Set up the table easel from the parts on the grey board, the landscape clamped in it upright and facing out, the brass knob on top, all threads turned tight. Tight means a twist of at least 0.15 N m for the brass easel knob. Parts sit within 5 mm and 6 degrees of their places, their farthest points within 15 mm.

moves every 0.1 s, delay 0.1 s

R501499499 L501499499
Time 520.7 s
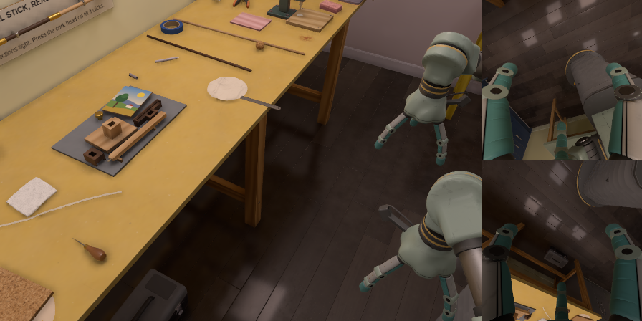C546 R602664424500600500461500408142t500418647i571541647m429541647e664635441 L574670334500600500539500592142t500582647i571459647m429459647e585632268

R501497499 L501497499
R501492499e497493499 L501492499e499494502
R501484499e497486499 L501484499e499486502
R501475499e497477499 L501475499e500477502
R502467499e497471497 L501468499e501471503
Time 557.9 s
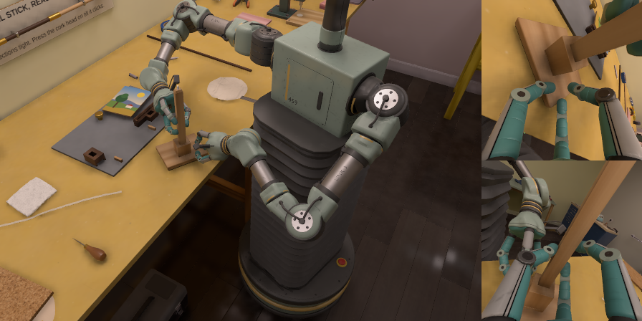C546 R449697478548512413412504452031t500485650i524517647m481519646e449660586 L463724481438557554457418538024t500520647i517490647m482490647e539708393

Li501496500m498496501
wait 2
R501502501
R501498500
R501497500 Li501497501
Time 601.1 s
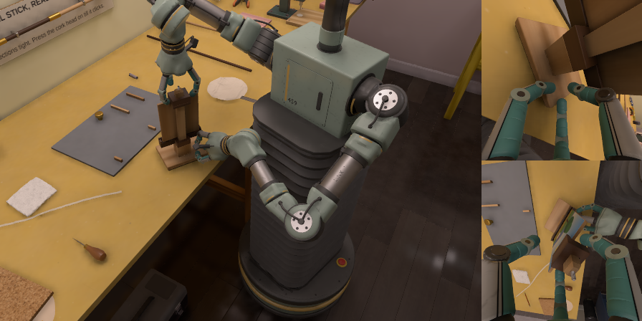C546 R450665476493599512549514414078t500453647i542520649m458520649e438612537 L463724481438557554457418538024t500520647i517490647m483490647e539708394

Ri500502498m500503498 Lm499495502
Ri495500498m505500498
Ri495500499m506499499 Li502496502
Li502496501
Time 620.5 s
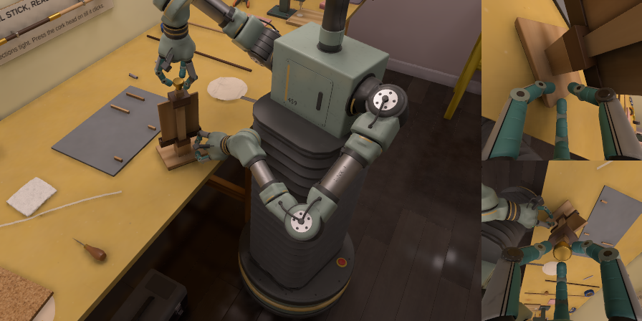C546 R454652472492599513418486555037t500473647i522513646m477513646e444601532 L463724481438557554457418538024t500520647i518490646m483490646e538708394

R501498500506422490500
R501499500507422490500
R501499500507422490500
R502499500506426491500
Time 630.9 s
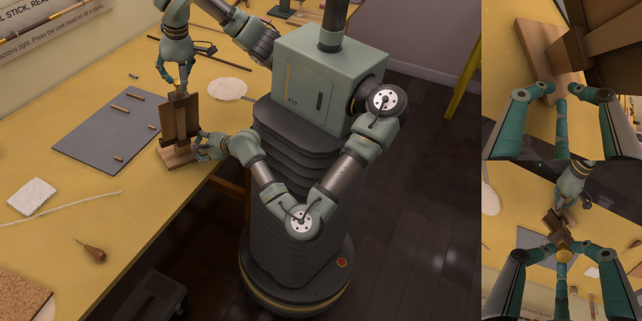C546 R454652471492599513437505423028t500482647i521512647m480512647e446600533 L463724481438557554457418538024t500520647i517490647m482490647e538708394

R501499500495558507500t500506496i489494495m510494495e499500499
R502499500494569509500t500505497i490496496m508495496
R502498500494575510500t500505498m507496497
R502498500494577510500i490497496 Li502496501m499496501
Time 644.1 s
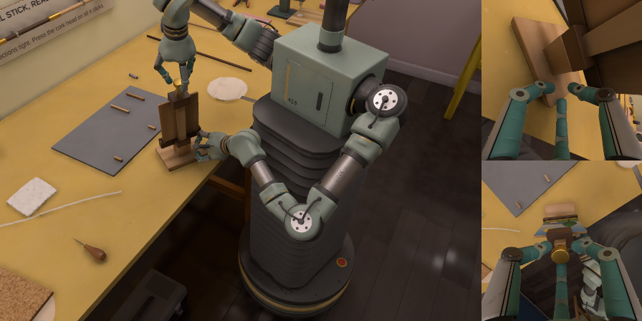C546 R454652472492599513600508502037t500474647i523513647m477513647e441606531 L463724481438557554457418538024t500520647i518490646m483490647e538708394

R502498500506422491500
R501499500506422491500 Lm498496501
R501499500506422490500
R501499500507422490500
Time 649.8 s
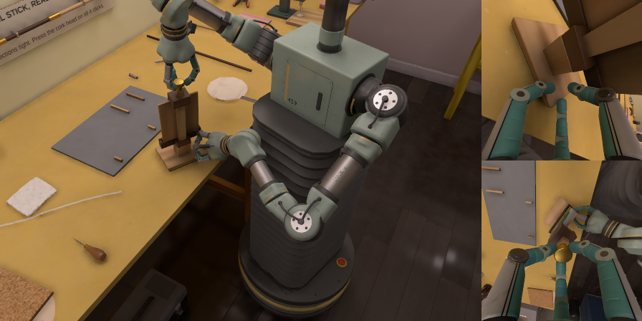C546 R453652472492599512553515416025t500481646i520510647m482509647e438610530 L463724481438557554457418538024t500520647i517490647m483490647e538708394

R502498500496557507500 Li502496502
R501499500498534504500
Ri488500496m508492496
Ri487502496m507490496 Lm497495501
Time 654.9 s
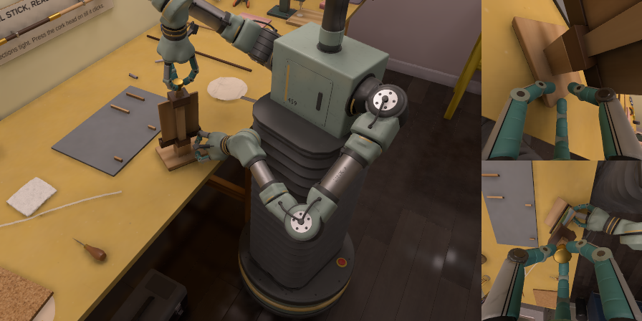C546 R453653472492599512555515418023t500482645i518506646m484513645e438610530 L463724481438557554457418538024t500520647i517490647m483490647e538708394

R502498500499513502500t501528482m528469472
Rt501528482
Rt501528482
Rt501528482i459488469 Lm499495501
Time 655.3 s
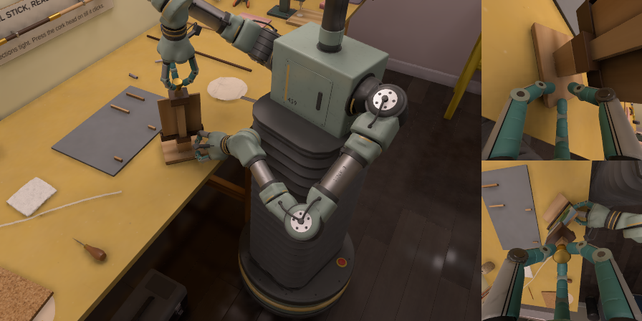C546 R453653472492599513546515412022t500482645i516508646m481511646e438610529 L463724481438557554457418538024t500520647i517490647m482491646e538708393

Rt502528482m532472470
Rt502528482i461487470 Lm499494501
Rt502527483
Rt502527483
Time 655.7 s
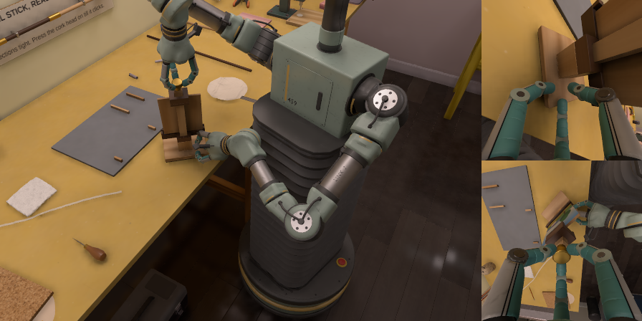C546 R453653472492599513545515412022t500482645i515509645m480511646e438610529 L463724481438557554457418538024t500520647i517489647m482491646e539708393

R502498499499502500500t502527483
R502498499499508501500t502527483 Lm500494502
R502498499498513502500t502527483
R502498499499513502500t502527483 Lm500493502
Rt502527483 Li501497501
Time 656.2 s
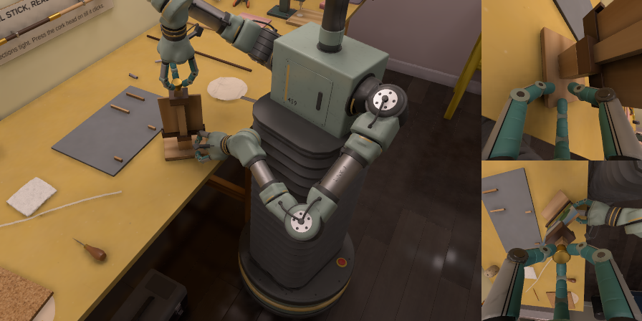C546 R453653472492599513538515409022t500482645i515509645m480511646e438611529 L463724481438557554457418537024t500520647i517489647m483491646e539708393

Rt502527483 L501502500
Rt502527483 Li501498501
Rt502527483m534472469
Rt502527483 Lm499492502
R502498500499502501500t502527483
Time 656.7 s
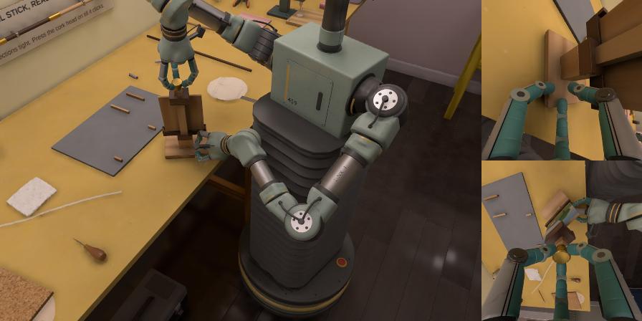C546 R453653472492599513534515407022t500482645i515509645m480511646e438611529 L463724481438557554457418537023t500520647i517489647m483491646e539708393

R502498500498510502500t502527483
R502498499497520503500t502527483 Lm499491502
R502498499497528504500t502527483 Li501499501
R502498499497530504500t502527484
R502498499497523503500t502527483m534472468
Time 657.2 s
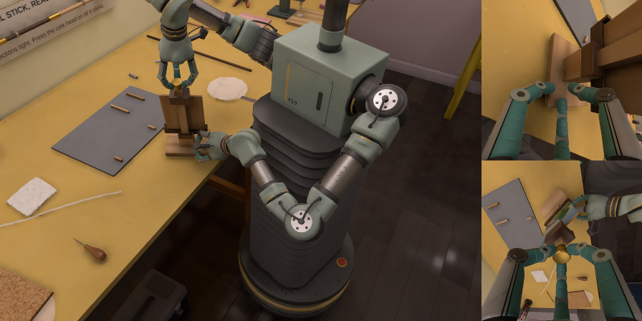C546 R453653472492599513519514403022t500483645i515509646m480511647e438611529 L463724481438557554457418537023t500520647i517489647m483491646e538708393

Rt502526484 Li500501499m498490502
Rt502526484 Li499501499
Rt502526484 Li499501499m497489503
R501498499499502501500t502526485 Lm496489503
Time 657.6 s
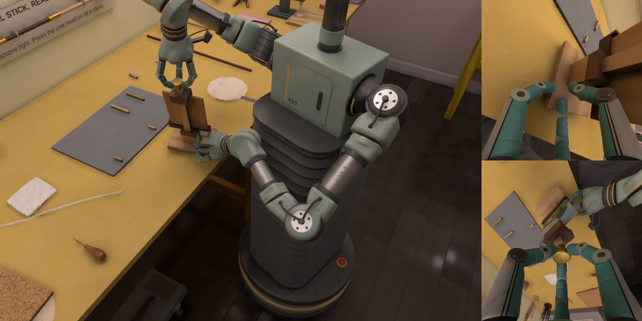C546 R453653472492599513501513401022t500483644i515509646m480511647e437612528 L463724481438557554457418537023t500520647i518489647m484492646e538708393

Rt502526485 Lm496488503
Rt502526484m534471467 Lm495488503
R501498498498502501500t502526485
R501498499498508502500t502526485 Lm495487503
R501498499497513503500t502526485i462487471 Lm495487503
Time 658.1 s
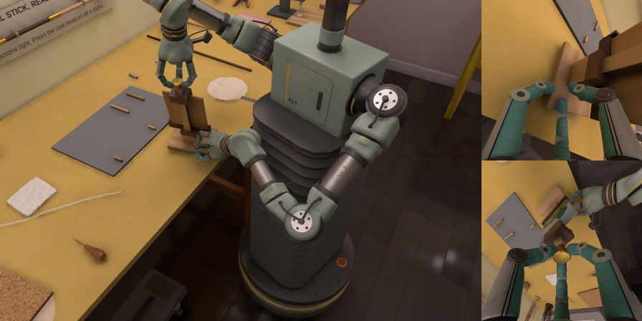C546 R453653472493599514499514401022t500483644i515509646m480511647e437612528 L463724481438557554457418537023t500520647i517489647m484492646e538708393

R501498499498513503500t502525485
Rt502525485 Lm494487504
Rt502525485
Rt502525485 Lm494486504
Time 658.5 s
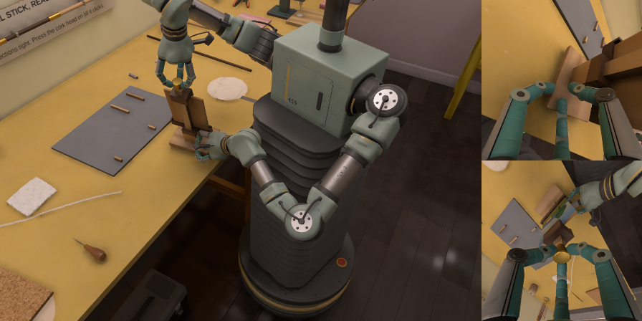C546 R453653472492599514488513402022t500483644i515509646m480512647e437612528 L463724481438557554457418537023t500520647i517489647m484491646e538708393

Rt502525485m534471466
R501498498498501501500t502525485 Lm494486504
R501498498498502501500t502525486
R501498498497508502500t502525486 Lm493485504
R501498499497513503500t502525486
R501498499497513503500t502525486i461487471
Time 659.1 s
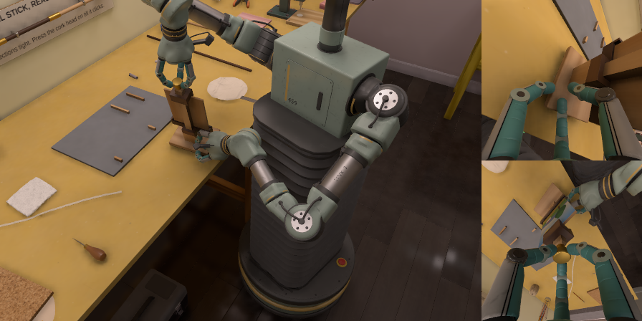C546 R453653472493599514486513402022t500483644i515509646m481512647e437613528 L463724481438557554457418537023t500520647i517489647m484491646e538707393

R501498499498509502500t502525486
Rt502525486 Lm492485504
Rt502525486i461487470
Rt502524486m534470465 Lm492484504
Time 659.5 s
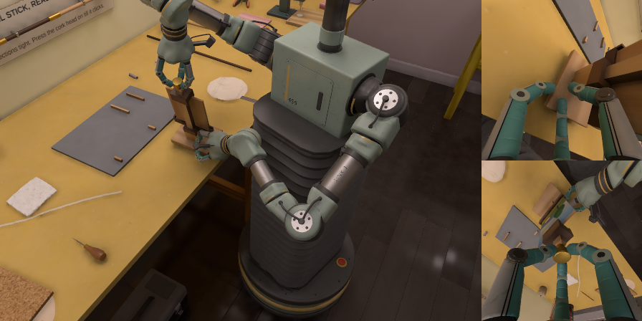C546 R454652472493599514476512404022t500483644i515509646m481512647e437613528 L463723481438557554457418537023t500520647i517489647m484491646e538707393

Rt502524486
R500498498498502502500t502524486
R500498498498508503500t502524487
R501498498497513503500t502524487 Lm491484504
R501498499497513503500t502524487 Lm491483504
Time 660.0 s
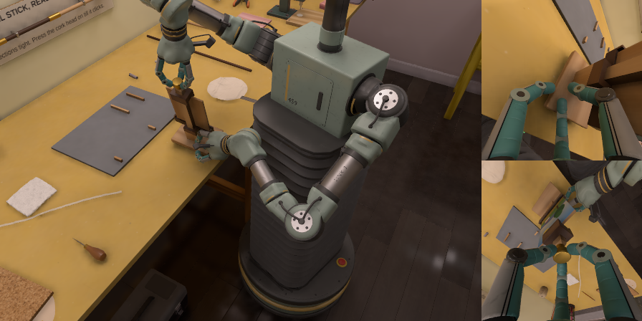C546 R453653472493599514474512404022t500483644i515509646m481512647e436613528 L463723481438557554457418537023t500520647i517489647m484491646e538707393

Rt502524487
Rt502524487
Rt502524487
Rt502524487m534470464 Lm491483504
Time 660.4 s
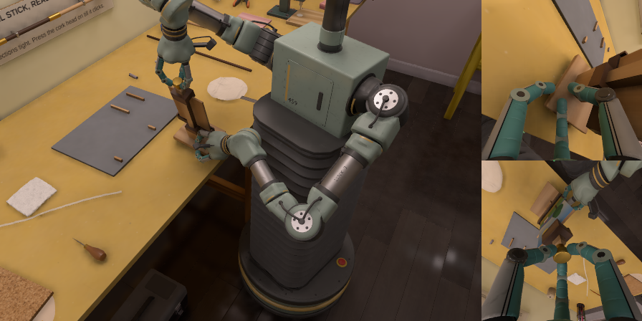C546 R454652472493599514465510407022t500483644i516509646m481512647e436614528 L463723481438557554457418537023t500520647i517489647m483491646e538707393

Rt502524487
Rt501518491i469486478m531477474
Rt500506498i488497495m511490494
R500499498498500502500t500499500i500501500m499500500
Rt500498500i500502500m497500500 Lm490482505
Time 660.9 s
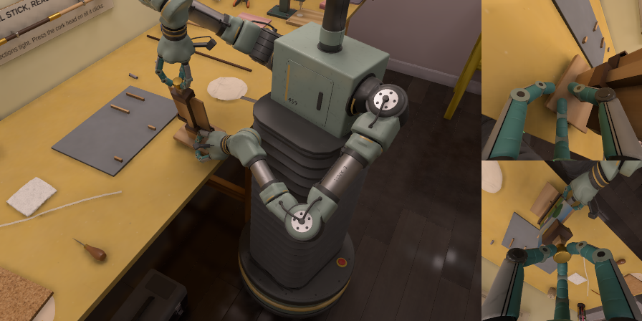C546 R454652472493599514464510407023t500482644i517507646m481513647e436614528 L463723481438557554457418537023t500520647i517489647m483491646e538707393

R501499499499499501500t500497500i501503500m496501500
R502499499500498500500i502502500
R502498499500496500500 Lm490482504
R503498499501488499500t500499500i504502499
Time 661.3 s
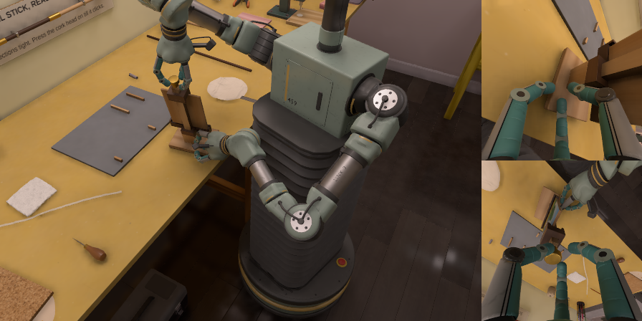C546 R453653472492599513465509407030t500479645i518510647m477514647e436614528 L462724481438557554457418537025t500520647i517489647m482489648e538708394

R502498500502477497500t500497501i504502500m500500499
R502499500503459495500t500496501i503502500m500499499 Lm493484502
R501499500504443493500t500497502
R502499500505432492500t500498501 Lm494484501
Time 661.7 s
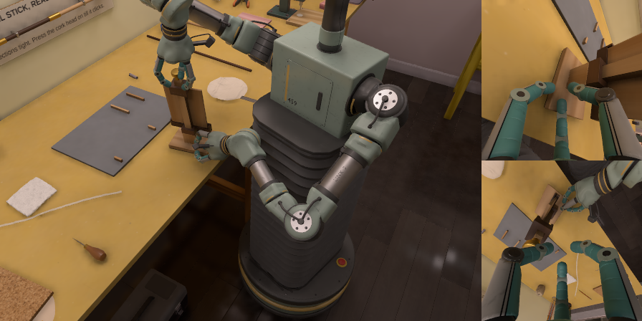C546 R453652472492599513484511402034t500476645i522512646m477514646e437613528 L463724481438556554457417537025t500520647i517489647m481489648e538708394

R502499500506427491500 Lm494485501
R502499500507424491500t500499500
R502499500506427491500 Lm495485502
R502499500505446493500 Lm495486502
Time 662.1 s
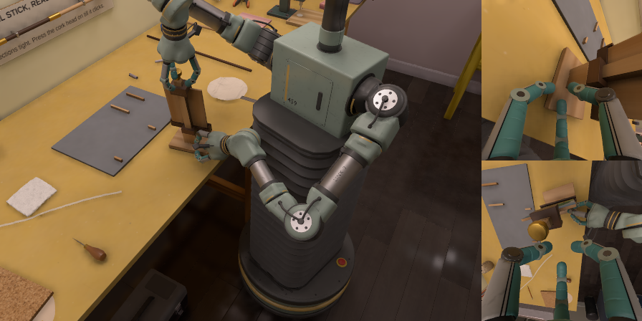C546 R453652472492599512556515418036t500474646i522512646m477513646e438610530 L463724481438557554457418537025t500520647i517489647m481489647e538708394

R502498500503468496500 Lm496486502
hold
Lm497487503
hold
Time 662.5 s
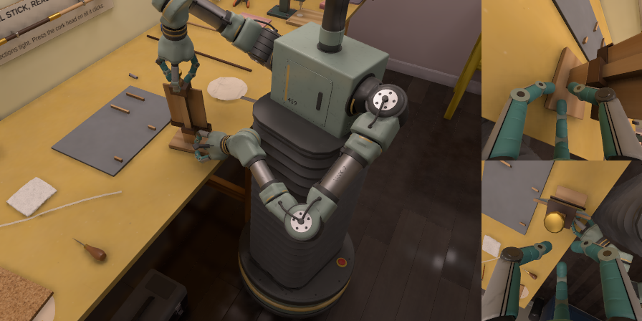C546 R453652472492599513587513453036t500474646i522512646m477513646e440608530 L463724481438557554457418537025t500520647i517489647m481489647e538708394

hold
Rt500503500i497499500m503498500 Lm497487502
R501499500500501500500t500504500i496498500m504498500
R501499500500502500500 Lm498488502
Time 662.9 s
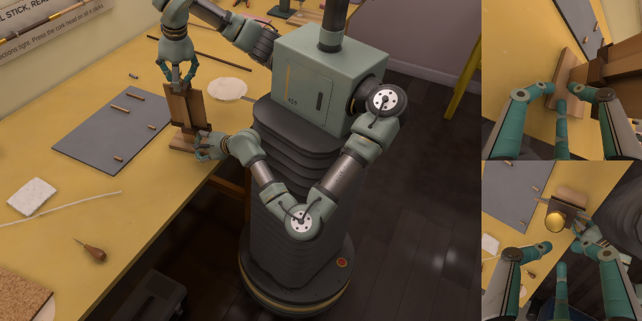C546 R453652472492599513588513454034t500475646i521512646m478512646e440608530 L463724481438557554457418537025t500520647i517489647m481489647e538708394

Rt500504500i496498500m504498500
R502499500499502500500t500504500i496498500m504498500
R502499500499503501500t500504500i496498500m504498500 Lm498488502
R502499500499509501500t500504500i496498500m504498500
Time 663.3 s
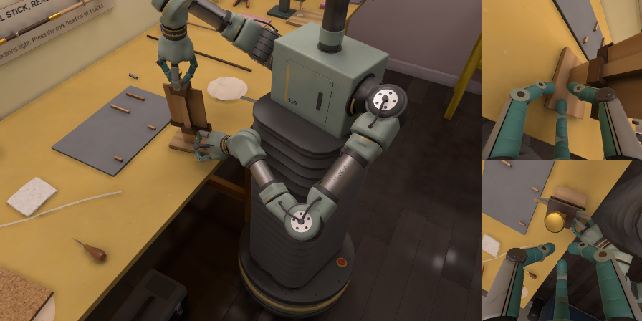C546 R453652472492599512587513452023t500480646i517510646m483510646e439608530 L463724481438557554457418537025t500520647i517489647m482489647e538708394

R502499500499515502500t500504500i496498500m504498500 Lm499489502
R502499500499521503500t500504500i496498500m504498500
R501499500498522503500t500504500i496498500m504498500
R501499500498517503500t500504500i496497500m504497500 Lm499489501
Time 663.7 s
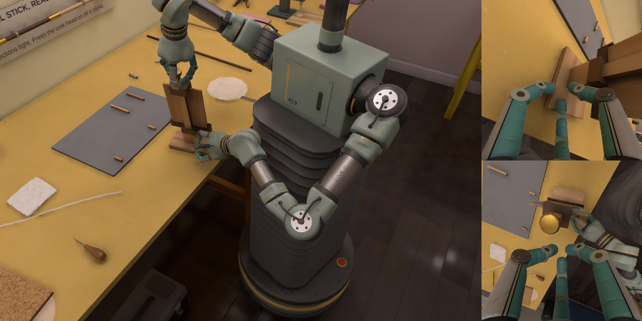C546 R453652472492599513578514439014t500485646i512507646m487508646e439609530 L463724481438557554457418537025t500520647i517489647m482489647e538708394

Rt500504500i496497500m504497500
Rt500504500i496497500m504497500
Rt500504500i496498500m504498500
Rt500504500i495498500m504498500
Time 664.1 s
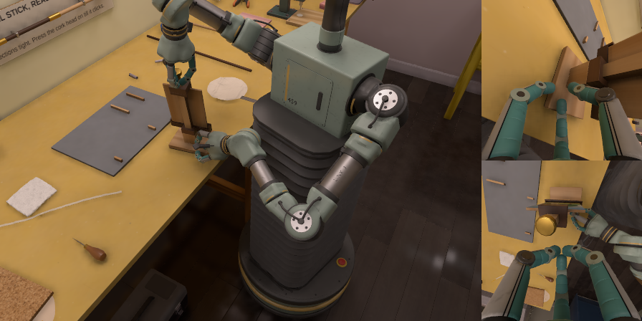C546 R453652472491599512570515430003t500490646i508504647m492505647e439609530 L463724481438557554457418537025t500520647i517489647m482489647e538708394

Rt500504501i496498500m504498500 Lm499490502
R502497500t500496500i504502499m496502499
R503490499501498499500t500487500i512507499m489507499
R503481499501495498500t500480499i519511499m482511499 Lm500490501
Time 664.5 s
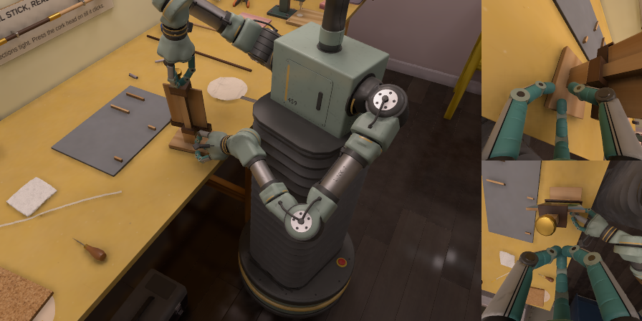C546 R453652472491599512570515430003t500490647i508505647m492505647e439609530 L463724481438557554457418537024t500520647i517489647m482489647e538708394

R501477504501486495500t500480500i519511500m481511500
R499477512502477492500m487507500
R496482520502468489500
R494488526502463487500
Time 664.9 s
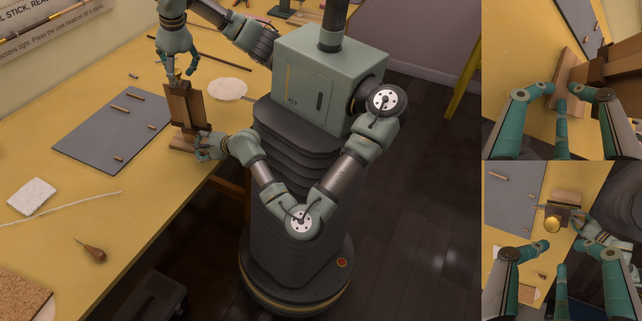C546 R453646473495599513581511442047t500468647i527516647m473516646e441606531 L463724481438557554457418537024t500520647i517489647m482490647e538708394

R494493528501465487500
R495497525500470489500 Lm500491501
R497498518500480493500
hold
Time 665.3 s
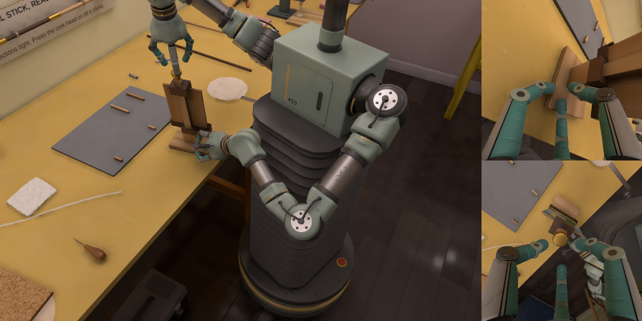C546 R451644482504599513597500474050t500467647i529517647m472516646e443605540 L463724481438557554457418537024t500520647i517489647m483490646e538708394

hold
hold
hold
hold
R502504501t500504500i496498500m503498500
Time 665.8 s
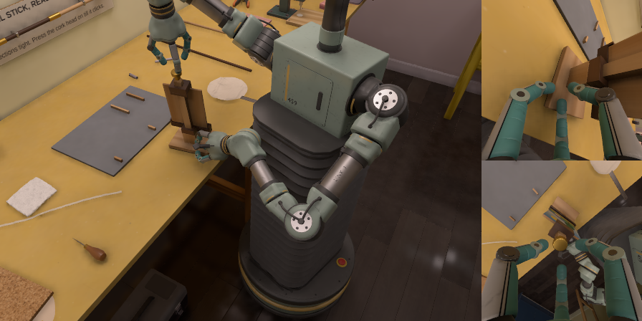C546 R451644483505599514598498480050t500467647i529517647m471516646e443606542 L463724481438557554457418537024t500520647i517489647m482490646e538708394

R502509501t500505499i495497499m505497499
R502514502t500515495i482490493m517490493 Lm501491502
R502516502t500504499i496498499m504498499
R502516503t500510496i488493495m512493495
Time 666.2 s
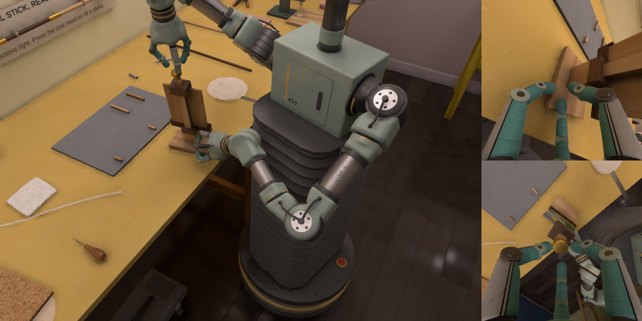C546 R451647484504599514598498480028t500477644i518511644m481511643e442607542 L463724481438557554457418537024t500520647i517489647m483490647e538708394

R501516502t500493503i508504504m493504504
R501511502i507504503
Rt500492503
Lm500491501
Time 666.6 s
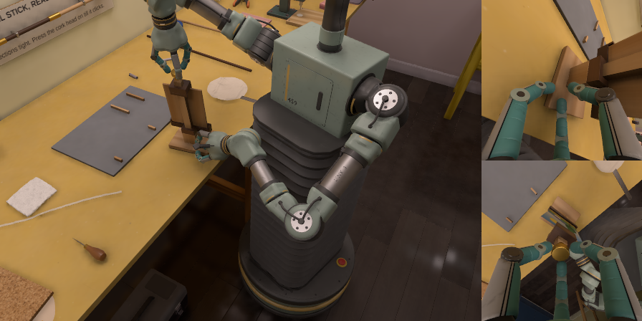C546 R451652484505599514598498480036t500473646i522513646m478513646e440611543 L463724481438557554457418537024t500520647i517489647m483490647e538708394

hold
hold
Rt500505500i497498500m504498500
Ri496498500
Rt500505500i496498500m505497500
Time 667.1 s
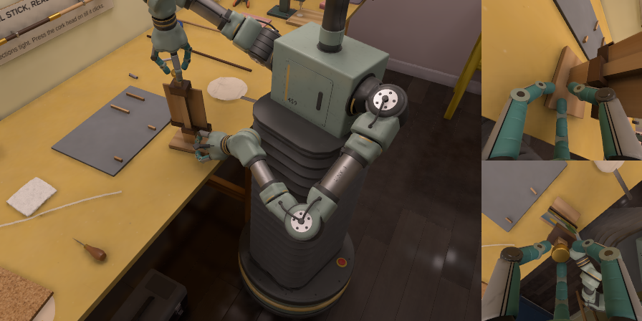C546 R451652484505599514598498480037t500474647i523513646m477513647e440611544 L463724481438557554457418537024t500520647i517489647m483490647e538708394

Rt500505500i496498500m505497500
Rt500505500i496498500m505497500 Lm500491500
Rt500501500i496498500m501500500
Ri496497500
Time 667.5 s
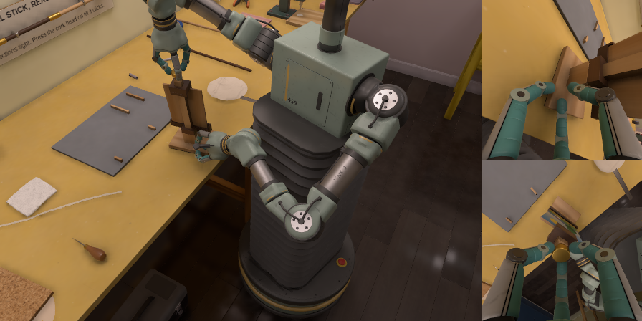C546 R451652484505599514598498480028t500478647i518511647m481511647e440611544 L463724481438557554457418537024t500520647i517489647m482490647e538708394

Rt500499499i498499500 Lm501492501
Rt500506498i497498498m507496497
R502499499t500510496i493496496m511493495
Rt500509497
Rm509494496
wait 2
L501496499
L501491499499501500500m501492502
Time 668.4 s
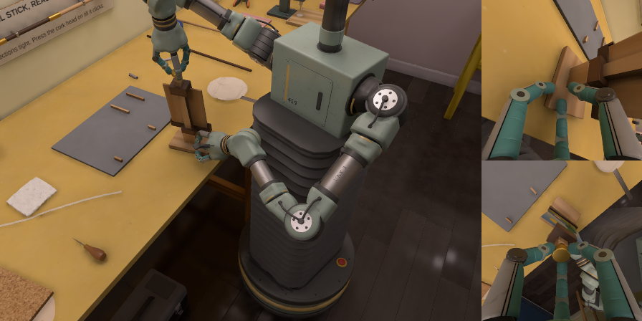C546 R451652484505599514598498480025t500479647i517510646m482511647e440611543 L463724481438557554457418537024t500520647i517489647m483490646e538708394

L502489500499507500500
L502490501500515500500
L502492502500521500500m500499500
L502494503500524500500m499506499
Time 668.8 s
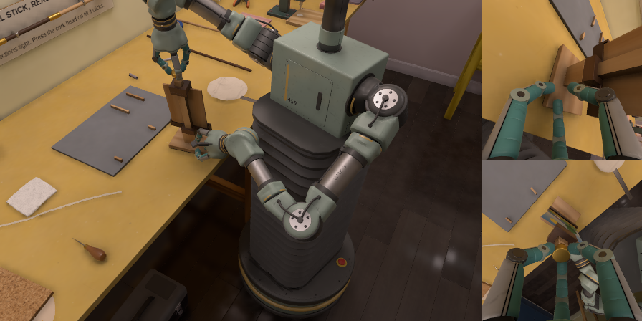C546 R451652484505599514598498480025t500479647i517510646m482511647e440611543 L463722481443558559460418541027t500520647i517489647m484482648e537705392

L502496503500525500500m499507499
L502497503500526500500m499506499
L502497504501526501500
L502497504501527501500
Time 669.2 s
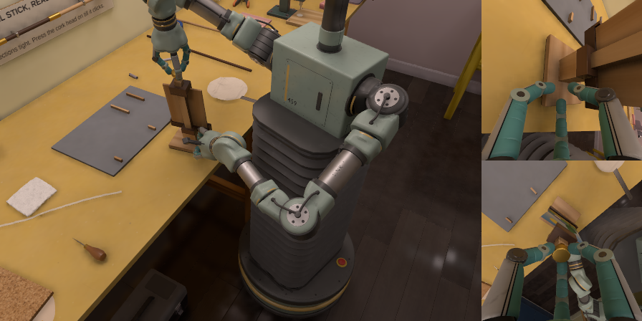C546 R451652484505599514598498480025t500479647i517510646m482511647e440611543 L464721483461558571472419551024t500520647i517489647m482489647e534697389

L503499505501527500500
L503501504501526500500
L503503504501519500500
L502505503
